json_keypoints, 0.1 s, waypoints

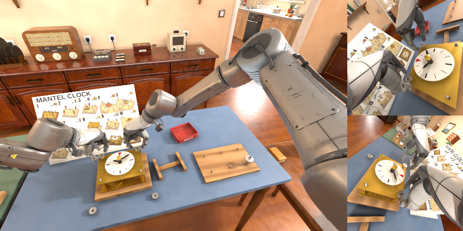R 642 -15 108, 0 1 -100, 26 97 1, 19, tips 15 26 134, 16 76 136, 7 48 75, -11 43 68. L 641 127 109, 3 0 -100, -75 66 -2, 18, tips 15 -27 134, 17 -75 136, 7 -47 75, -11 -45 67. Base. Camera 140 -25 637, 76 -23 -61, -28 -96 0
{"right": {"points": [642.4, -16.3, 227.6, 637.0, -33.9, 107.4, 647.3, 4.0, 107.8], "thumb": [14.7, 26.5, 133.5], "index": [16.3, 76.1, 135.7], "middle": [7.0, 47.7, 74.5], "ring": [-10.7, 43.5, 67.7]}, "left": {"points": [637.6, 127.3, 228.6, 626.9, 140.1, 108.3, 655.6, 114.7, 109.1], "thumb": [14.7, -26.7, 133.8], "index": [16.5, -75.0, 135.6], "middle": [6.7, -47.4, 75.2], "ring": [-10.7, -45.2, 67.1]}, "base": [0.0, 0.0, 0.000]}

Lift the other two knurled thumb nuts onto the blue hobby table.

{"right": {"points": [639.5, -14.7, 229.6, 625.1, -19.8, 109.0, 662.3, -5.9, 110.5], "thumb": [14.7, 26.1, 133.6], "index": [16.2, 75.8, 135.7], "middle": [7.0, 47.5, 78.1], "ring": [-10.7, 43.3, 71.4]}, "left": {"points": [640.5, 131.2, 229.8, 643.3, 146.9, 109.3, 639.2, 108.6, 110.4], "thumb": [14.4, -25.9, 133.8], "index": [16.4, -74.9, 135.6], "middle": [6.4, -47.3, 78.0], "ring": [-10.7, -43.5, 70.6]}, "base": [-0.1, -0.1, 0.000]}
